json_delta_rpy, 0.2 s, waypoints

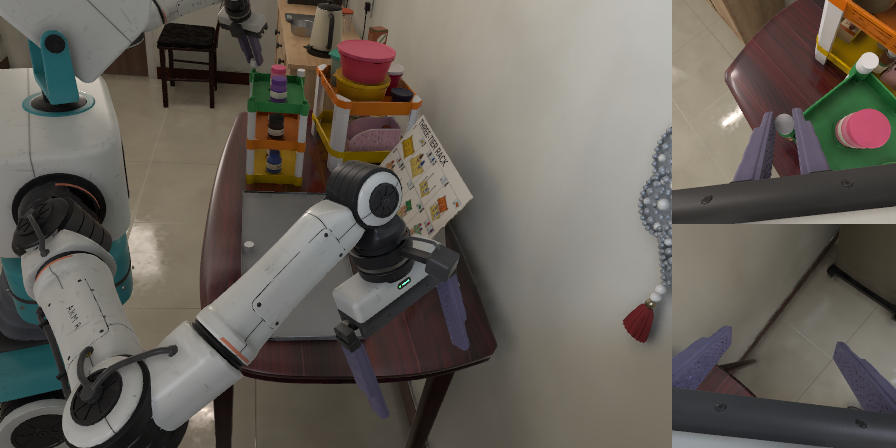R 427 -546 1110, 33 -26 -91, -94 -22 -27, 128. L 598 646 1079, 38 32 -87, 65 -76 0, 22. Base. Camera 94 -864 1626, 41 71 -58, 90 -42 12

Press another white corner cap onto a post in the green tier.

{"right": {"position": {"x": 0.1, "y": -0.1, "z": -0.4}}, "left": {"position": {"x": 0.4, "y": -0.6, "z": -0.9}, "grip": 0.09}, "base": {"forward": 0.2, "left": 0.0, "turn_left": 0.0}}
